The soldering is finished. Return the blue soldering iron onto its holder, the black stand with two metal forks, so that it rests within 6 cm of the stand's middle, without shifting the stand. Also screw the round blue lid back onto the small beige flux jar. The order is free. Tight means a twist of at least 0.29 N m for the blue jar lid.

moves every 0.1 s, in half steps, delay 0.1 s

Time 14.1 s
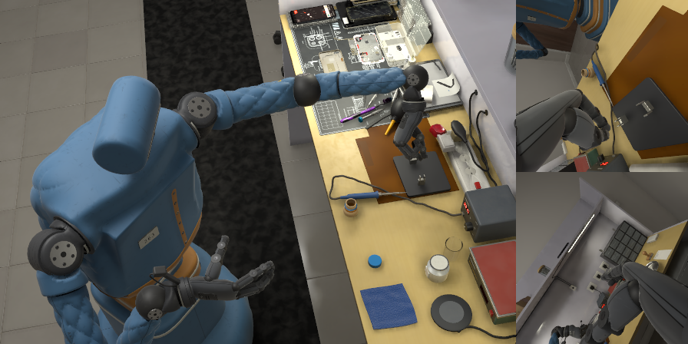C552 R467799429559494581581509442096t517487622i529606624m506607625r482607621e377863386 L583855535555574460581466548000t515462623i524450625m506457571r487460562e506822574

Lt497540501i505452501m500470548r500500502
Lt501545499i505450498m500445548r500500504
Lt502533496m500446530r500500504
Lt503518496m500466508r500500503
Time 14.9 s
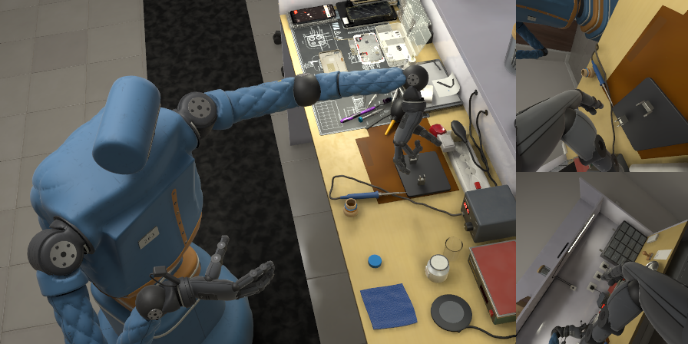C552 R467799429559494581581509442096t517487622i529606624m506607625r482607621e377863386 L583855535555574460581466548096t517513622i529395624m506395625r487460567e506822574

L481510493500480515500t500482502i499511501m500512500
L472512488499474518500i499510499m500512500
L468512487500472521500t500490500m500512500
L468512487500472523500t500490500i500506499m500512500
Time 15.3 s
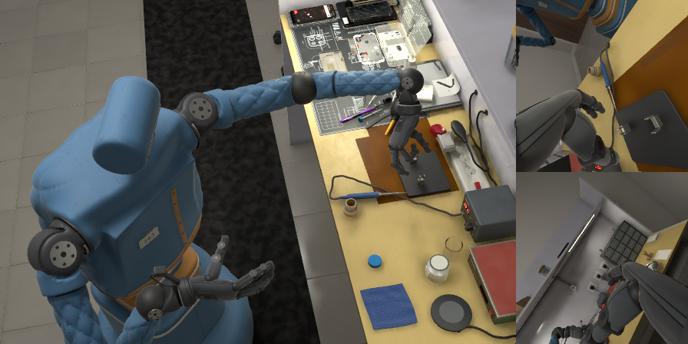C552 R467799429559494581581509442096t517487622i529606624m506607625r482607621e377863386 L577857533551580470575475562068t517495624i528410625m506410625r487460567e503824579

L468514487498472522500t500487500i499509500m500512500
L468514487498470522500t500488500i499513500m500512500
L470512487500470523500t500490500i499511500m500512500
L470512487500472521500t500492500i499512500m500505500
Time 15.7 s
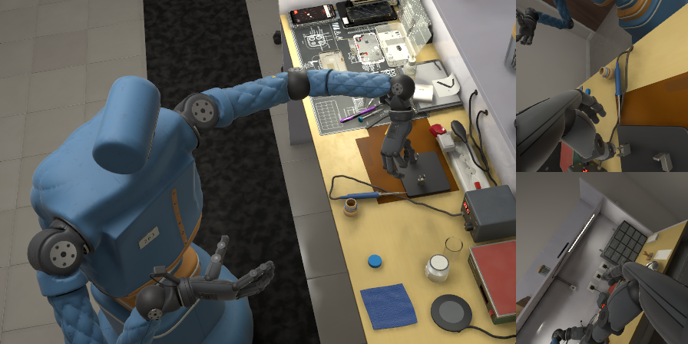C552 R467799429559494581581509442096t517487622i529606624m506607625r482607621e377863386 L570859531543588481562487577041t517482624i526422625m506425625r487460567e499825584

L470514487500472521500t500498500i500505500m500505500
L470514487500472523500t500497500i499505500
L470512487498472522500t500497499m500504499
L472512488498470520500t501488497i499506499m500507498r500500497
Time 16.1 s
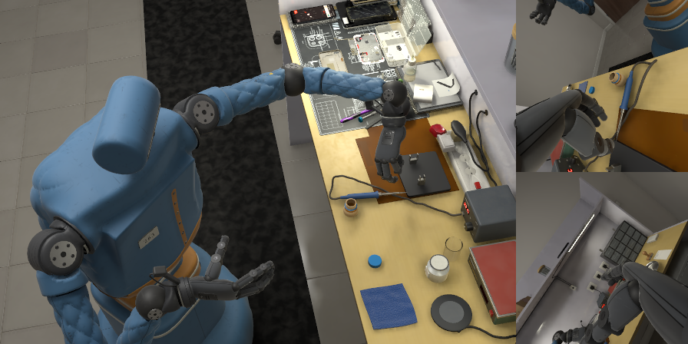C552 R467799429559494581581509442096t517487622i529606624m506607625r482607621e377863386 L563861528533594488548495588032t517478624i526428625m506430625r487460567e497825588

L472514488500470521500t500499500i500501500m500499500r500501500
L470514487500472523500m500498501r500500501
L470514487500472523500
L472514490500472521500
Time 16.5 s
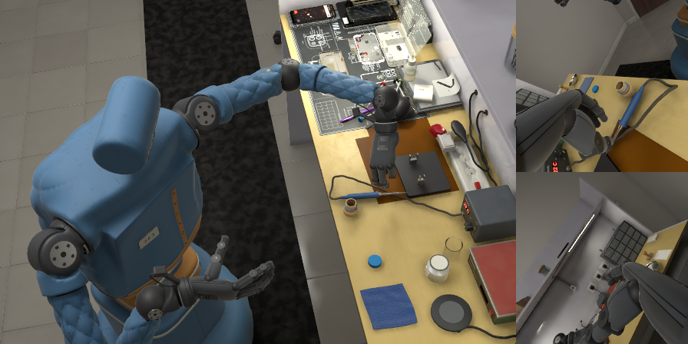C552 R467799429559494581581509442096t517487622i529606624m506607625r482607621e377863386 L556863526520598494527500596028t517475624i526430625m506430625r487460567e495823592

L472514490500472521500
L474512491498474520500t500501500
L478512490499476518500
L483510493501482513500
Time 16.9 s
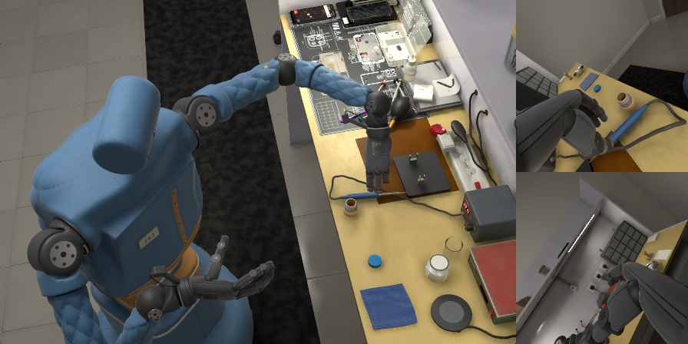C552 R467799429559494581581509442096t517487622i529606624m506607625r482607621e377863386 L549865523506600497507503600030t517476624i526430625m506430625r487460567e493821595

L490508497500488508500
L496506499
L500504500499498502500
L500504500
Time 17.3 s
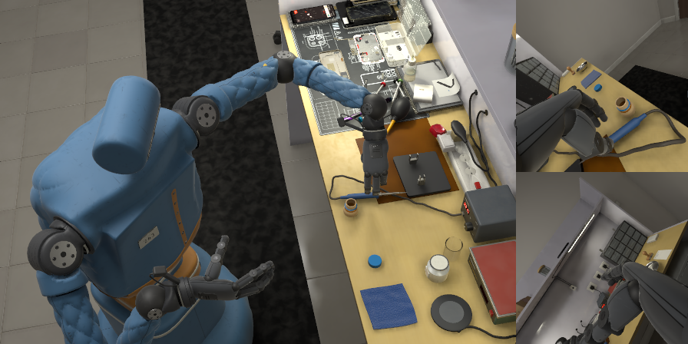C552 R467799429559494581581509442096t517487622i529606624m506607625r482607621e377863386 L546866522500600497499503600030t517476624i526430625m506430625r487460567e492820596

hold
hold
L504506501
L504524501
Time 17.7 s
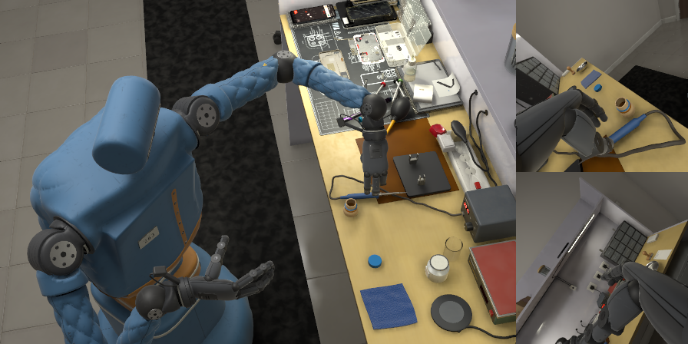C552 R467799429559494581581509442096t517487622i529606624m506607625r482607621e377863386 L546866522500600497498503600030t517476624i526430625m506430625r487460567e492820596

L502542499499498502500
L502554499
L502556499e501510496
L502546501
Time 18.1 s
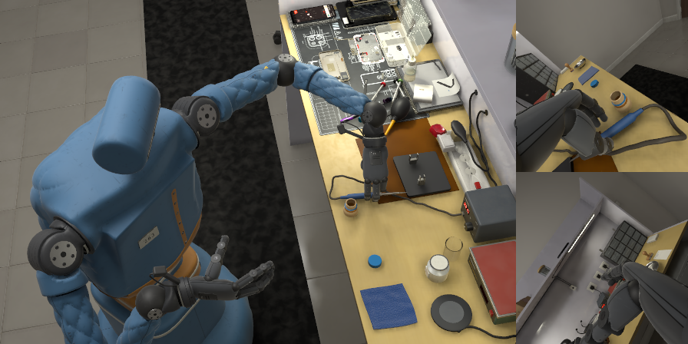C552 R467799429559494581581509442096t517487622i529606624m506607625r482607621e377863386 L546875522499600497498503600030t517476624i526430625m506430625r487460567e492822596

L504528501
L502518501
hold
hold
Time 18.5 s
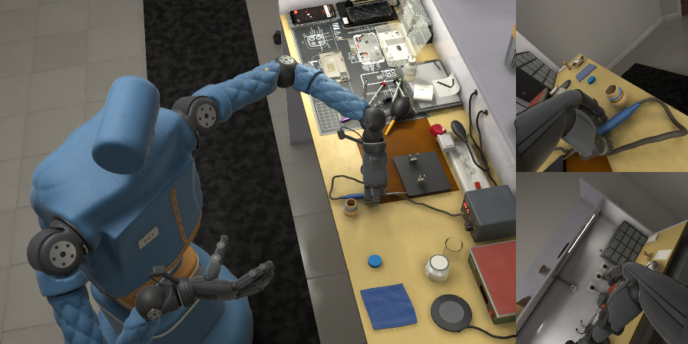C552 R467799429559494581581509442096t517487622i529606624m506607625r482607621e377863386 L547879522500600497497503600030t517476624i526430625m506430625r487460567e492823595

Lt500495500i499505500m500505500
hold
Li499506500m500506500
Lt500494500i499506500m500506500
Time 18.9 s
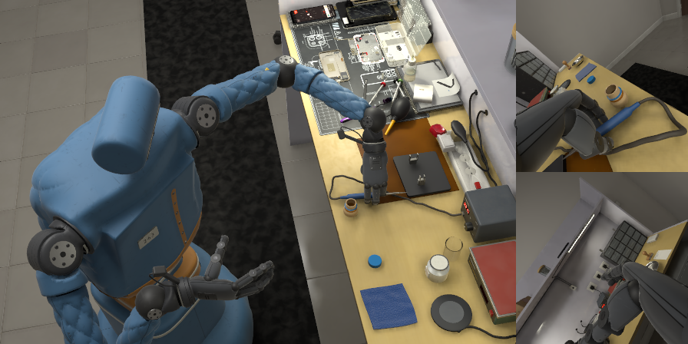C552 R467799429559494581581509442096t517487622i529606624m506607625r482607621e377863386 L547879522500600497497503600025t517475624i525434625m506434625r487460567e492823595

Li499506500m500506500
Lt500493500i499506500m500506500
Lt500492499i499506499m500506499
Lt500491499i499506500m500506500
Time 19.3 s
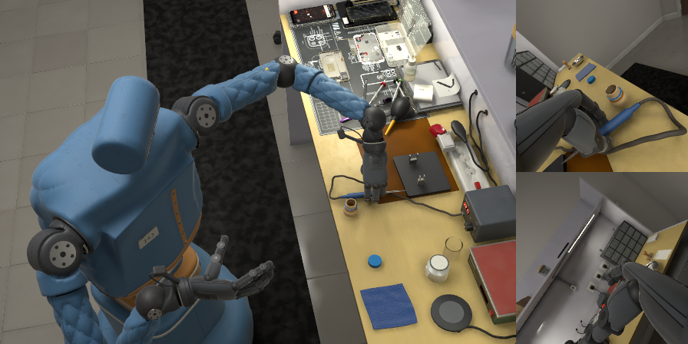C552 R467799429559494581581509442096t517487622i529606624m506607625r482607621e377863386 L547878522500600498497502600016t517474625i525441625m506441625r487460567e492823595

Lt500490499i499506500m500506500
Lt500494499i500501500m500501500
Lt501484496i500505498m500504497r500500498
Lt502473491i499510495m500509494r500500497
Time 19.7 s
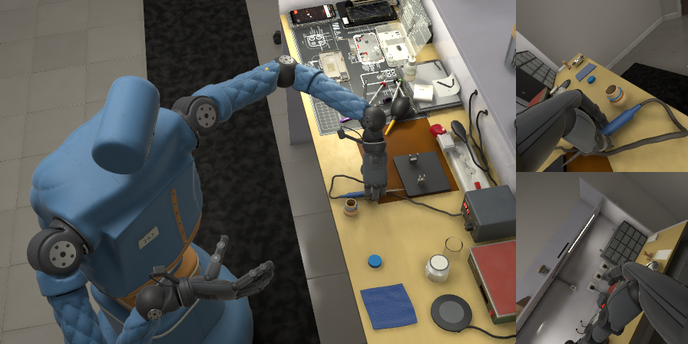C552 R467799429559494581581509442096t517487622i529606624m506607625r482607621e377863386 L547878522500600498497502600013t517474625i524444625m506444625r487460567e492823595

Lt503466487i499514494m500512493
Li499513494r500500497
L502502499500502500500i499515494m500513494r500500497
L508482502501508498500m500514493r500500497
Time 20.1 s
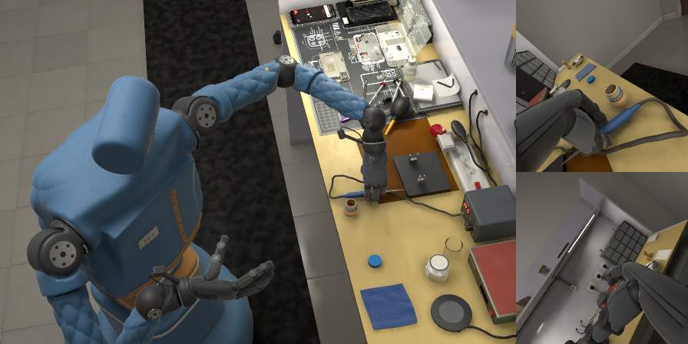C552 R467799429559494581581509442096t517487622i529606624m506607625r482607621e377863386 L547879522500600498498502600009t517470624i524444625m506444624r487460563e492823595

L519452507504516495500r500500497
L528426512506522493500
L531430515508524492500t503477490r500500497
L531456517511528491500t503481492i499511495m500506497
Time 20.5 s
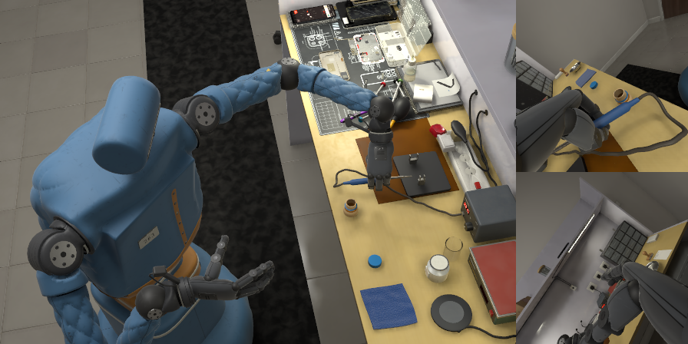C552 R467799429559494580581509442096t517487622i529606624m506607625r482607621e377863386 L551867524504600501510499599000t517457620i524449623m506453621r487460560e494823592

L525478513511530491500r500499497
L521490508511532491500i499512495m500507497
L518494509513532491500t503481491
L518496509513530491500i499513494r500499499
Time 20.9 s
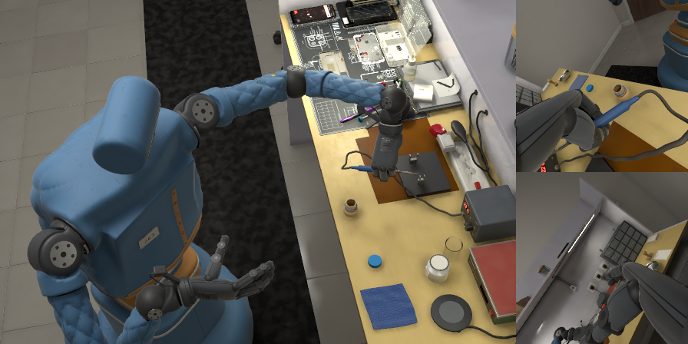C552 R467799429559494580581509442096t517487622i529606624m506607625r482607621e377863386 L557861527513599508535488593000t517457621i524448624m506453622r487459557e500825583

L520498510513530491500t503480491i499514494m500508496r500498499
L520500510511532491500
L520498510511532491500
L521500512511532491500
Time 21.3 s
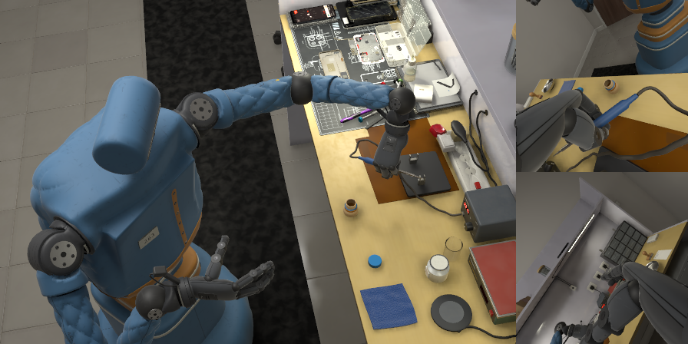C552 R467799429559494580581509442096t517487622i529606624m506607625r482607621e377863386 L561860530523597512554477581000t517457621i524448624m506453622r486457556e504824577

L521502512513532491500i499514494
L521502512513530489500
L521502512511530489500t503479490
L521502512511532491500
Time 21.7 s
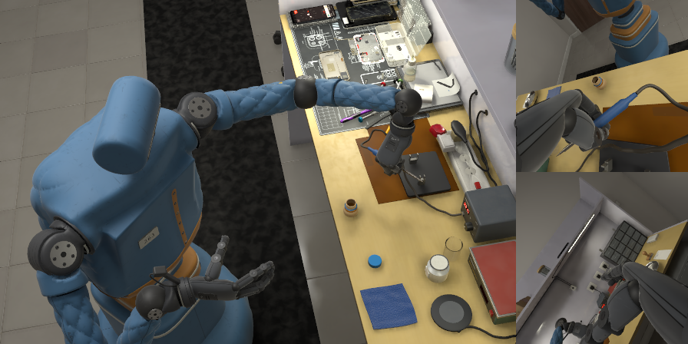C552 R467799429559494580581509442096t517487622i529606624m506607625r482607621e377863386 L566860532533593514569466563000t517457621i524449624m506453622r486457556e506823572

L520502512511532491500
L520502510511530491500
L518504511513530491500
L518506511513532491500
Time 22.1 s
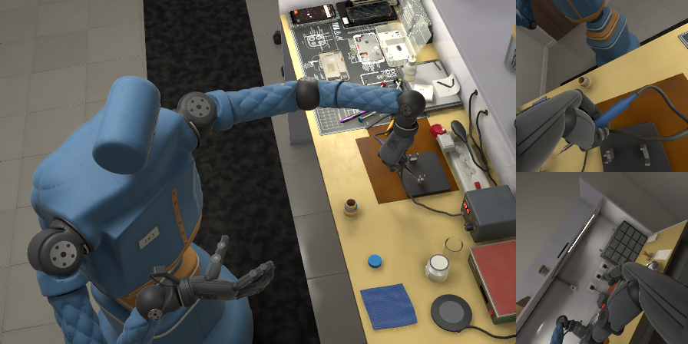C552 R467799429559494580581509442096t517487622i529606624m506607625r482607621e377863386 L569859534541590513578457545000t517457621i524449624m506453622r486457556e507822570

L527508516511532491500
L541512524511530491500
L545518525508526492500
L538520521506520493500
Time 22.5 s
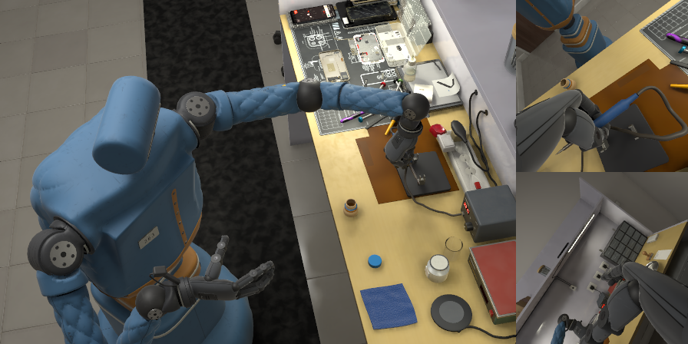C552 R467799429559494580581509442096t517487622i529606624m506607625r482607621e377863386 L577861539551586509583449520000t517457621i524449624m506453622r486457556e509820566

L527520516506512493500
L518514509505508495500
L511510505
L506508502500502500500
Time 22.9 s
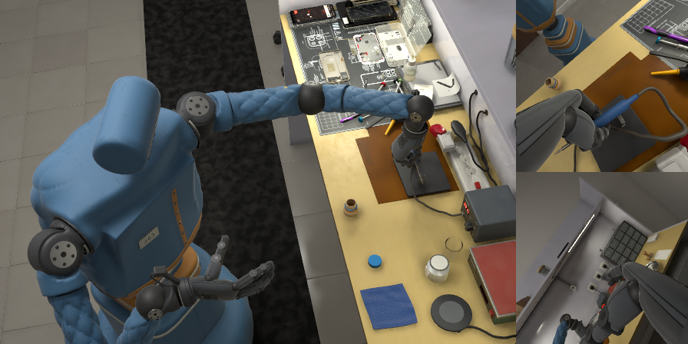C552 R467799429559494580581509442096t517487622i529606624m506607625r482607621e377863386 L582864541554584508583445513000t517457621i524449624m506453622r486457556e509820564

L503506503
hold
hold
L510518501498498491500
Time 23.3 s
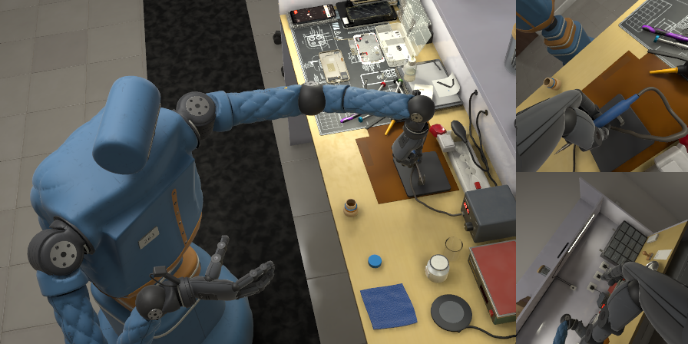C552 R467799429559494581581509442096t517487622i529606624m506607625r482607621e377863386 L582864541554584508583446512000t517457621i524449624m506453622r486457556e509820564

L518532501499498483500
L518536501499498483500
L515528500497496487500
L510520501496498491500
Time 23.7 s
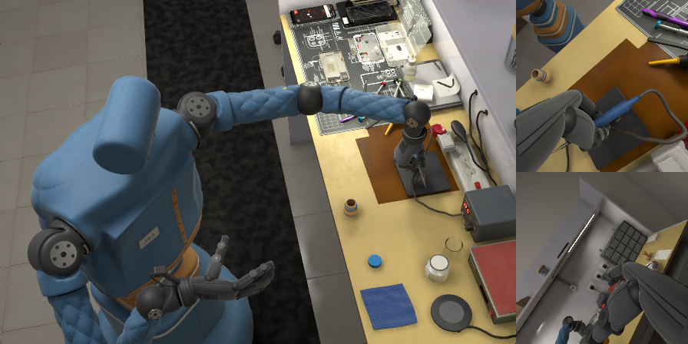C552 R467799429559494581581509442096t517487622i529606624m506607625r482607621e377863386 L585870541563577508576437515000t517457621i524449624m506453622r486457556e508824567

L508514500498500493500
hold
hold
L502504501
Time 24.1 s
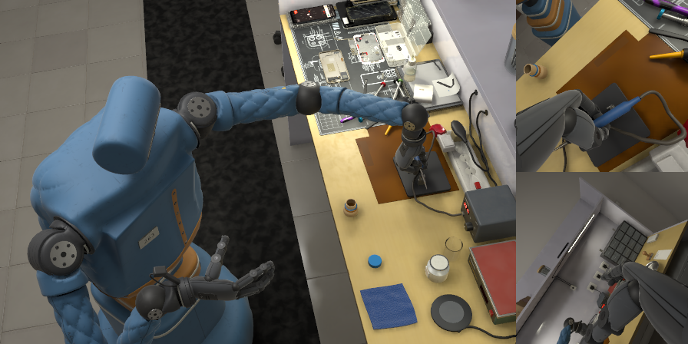C552 R467799429559494581581509442096t517487622i529606624m506607625r482607621e377863386 L586871541565575508574434516000t517457621i524449624m506453622r486457556e507825568

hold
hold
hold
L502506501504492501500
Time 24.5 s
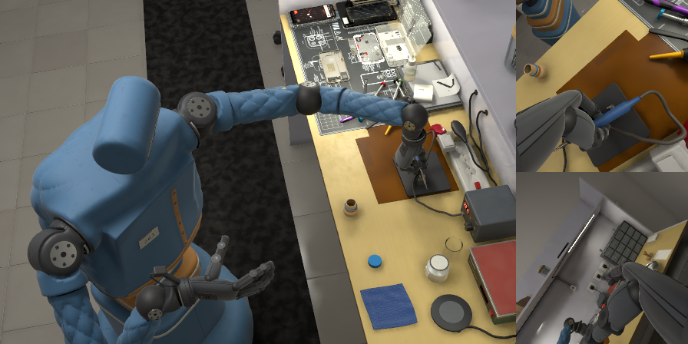C552 R467799429559494581581509442096t517487622i529606624m506607625r482607621e377863386 L586871541565575508574434516000t517457621i524449624m506453622r486457556e507825568

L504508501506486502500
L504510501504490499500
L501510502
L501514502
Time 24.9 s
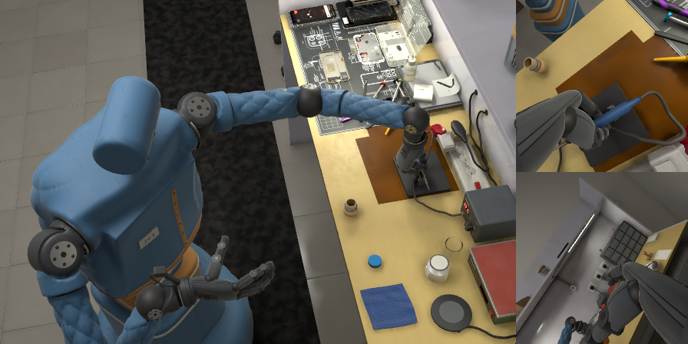C552 R467799429559494581581509442096t517487622i529606624m506607625r482607621e377863386 L587872541565575514573434519000t517457621i524449624m506453622r486457556e508825566

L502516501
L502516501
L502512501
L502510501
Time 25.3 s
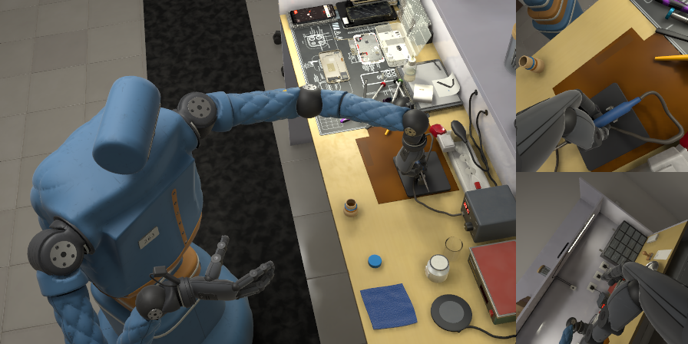C552 R467799429559494581581509442096t517487622i529606624m506607625r482607621e377863386 L587875541565575514573434519000t517457621i524449624m506453622r486457556e508826566

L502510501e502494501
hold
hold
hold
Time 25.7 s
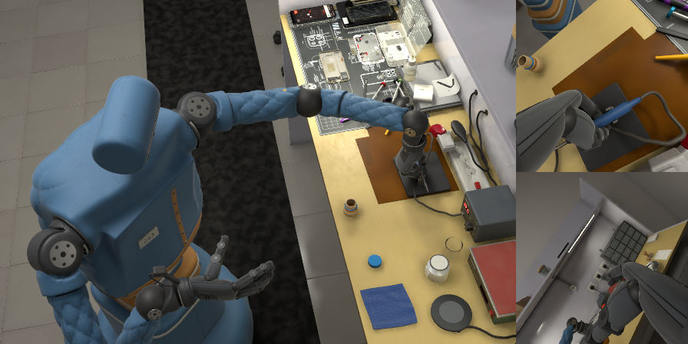C552 R467799429559494581581509442096t517487622i529606624m506607625r482607621e376863386 L587875541565575514573434519000t517457621i524449624m506454622r486457556e508825566

L502506501t503482492i499510496m500504497r500501501
Lt501498498i500497499m500492501r500502504
L500504500t500516502i502483501m500483502r500501507
Lt500522502i502480501m500478503r500502509
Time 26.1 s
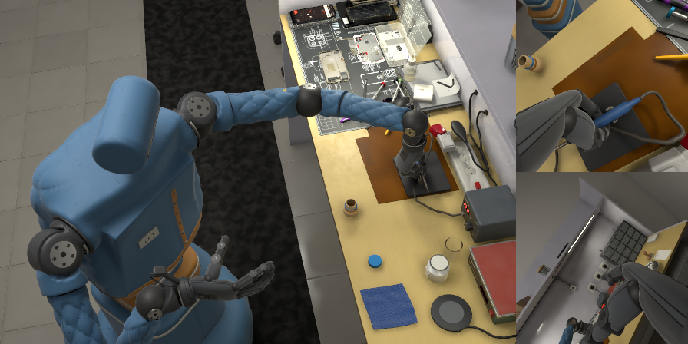C552 R467799429559494581581509442096t517487622i529606624m506607625r482607621e377863386 L587875541565575514572434519000t517459621i524446623m506451621r487458560e508825567

L500506500501500502500t500522503i502480501m500477504
L498510499t500512501i502480501m500473504r500501504
L496512501i502481501m500473503
L496512501i502481501m500472503
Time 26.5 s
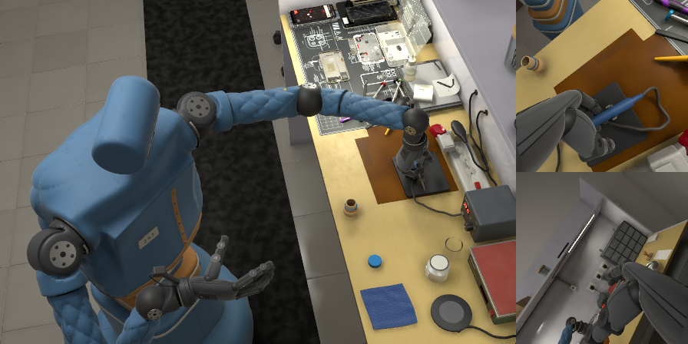C552 R467799429559494581581509442096t517487622i529606624m506607625r482607621e376863386 L587873541565575514572434519029t517480624i525432623m506437622r487460566e508824567

L494516500i502483502m500474503
L494516500i501485502m500476503
L494518500m500477503
L494518500
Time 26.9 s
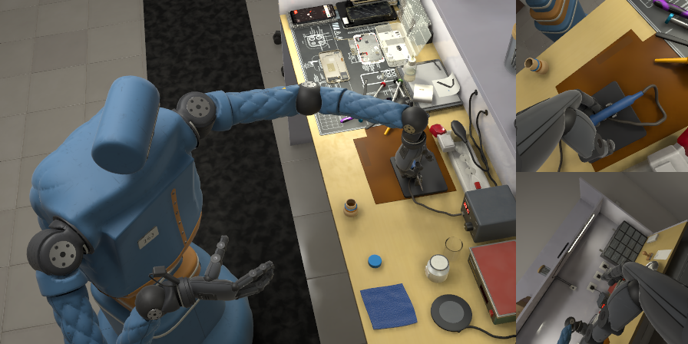C552 R467799429559494581581509442096t517487622i529606624m506607625r482607621e376863386 L586871541565575514572434519037t517480624i526426623m506428623r487460567e508824567

L496518501m500481502
L494518500i501490502
L494516500i501491502
L492514500
